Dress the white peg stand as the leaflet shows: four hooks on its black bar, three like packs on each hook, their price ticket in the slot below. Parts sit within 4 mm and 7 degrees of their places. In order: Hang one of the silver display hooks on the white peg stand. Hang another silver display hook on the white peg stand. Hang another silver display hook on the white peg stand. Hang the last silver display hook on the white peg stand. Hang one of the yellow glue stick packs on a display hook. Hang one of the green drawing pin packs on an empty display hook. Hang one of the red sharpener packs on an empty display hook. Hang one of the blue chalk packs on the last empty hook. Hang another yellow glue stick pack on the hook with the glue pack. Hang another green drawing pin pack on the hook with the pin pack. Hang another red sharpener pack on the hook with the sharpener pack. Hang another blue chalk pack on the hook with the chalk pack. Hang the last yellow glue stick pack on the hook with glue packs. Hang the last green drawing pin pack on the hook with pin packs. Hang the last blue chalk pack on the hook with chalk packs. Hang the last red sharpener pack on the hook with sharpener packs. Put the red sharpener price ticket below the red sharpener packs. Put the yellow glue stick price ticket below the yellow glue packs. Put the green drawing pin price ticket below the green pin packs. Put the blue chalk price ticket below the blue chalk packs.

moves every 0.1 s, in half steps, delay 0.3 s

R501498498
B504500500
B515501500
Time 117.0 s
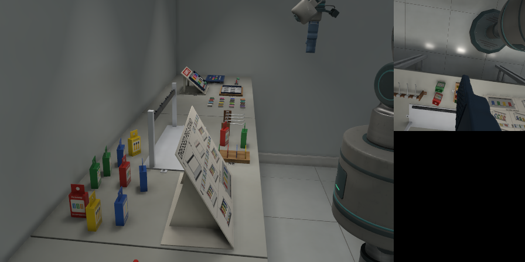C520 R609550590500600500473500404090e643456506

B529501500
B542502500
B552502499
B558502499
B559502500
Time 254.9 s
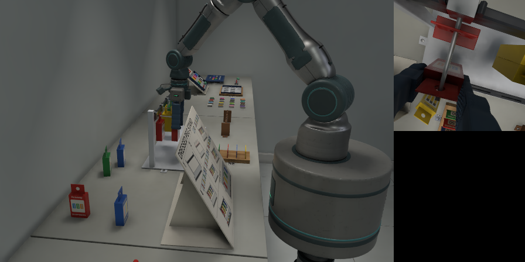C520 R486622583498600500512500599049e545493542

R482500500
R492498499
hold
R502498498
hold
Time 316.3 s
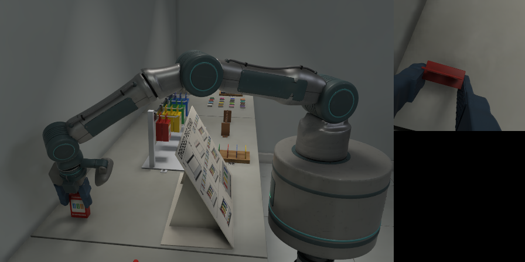C520 R424646478504591541599500489049e505547476

R512412513498502504500
R519400520498502504500
R528396531501502504500
R537400543503500504500
R545408556509490503500
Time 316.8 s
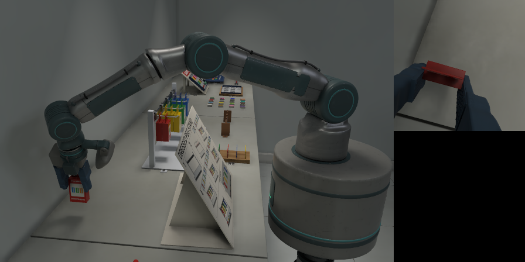C520 R425631479502592540599503489049e509534477

R549420563512482502500
R546442556514478502500
R537462548512478501500
R533472542512480501500
R533474541512480502500
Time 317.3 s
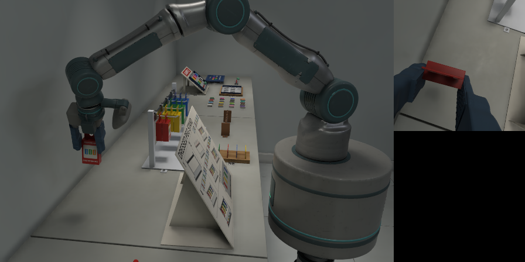C520 R435606491495590543600507496049e522508484

R536476542510478500500
R536478544508478500500
R534482545508480501500
R535482543510480499500
R535482542508480499500
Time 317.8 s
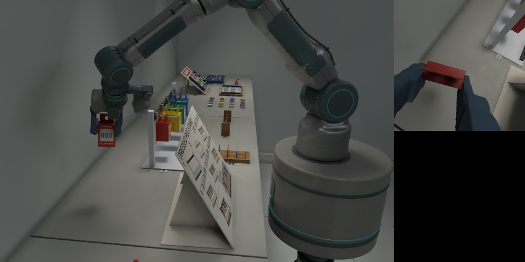C520 R444599503484585550598508518049e534495488

R535482545508480500500
R538484545506480500500
R538484545507480498500
R550478561509474499500
R563472577509468499500
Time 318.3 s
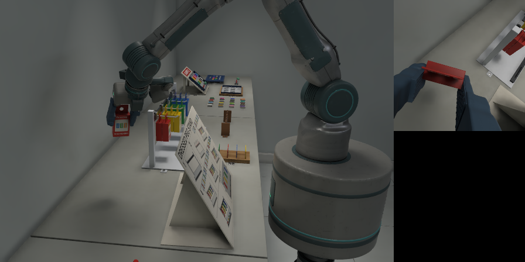C520 R452595513475582552593506535049e545485494

R571468585508468502500
R570470585508470502500
R569472582507472500500
R569470583508474499500
R569466585509476502500
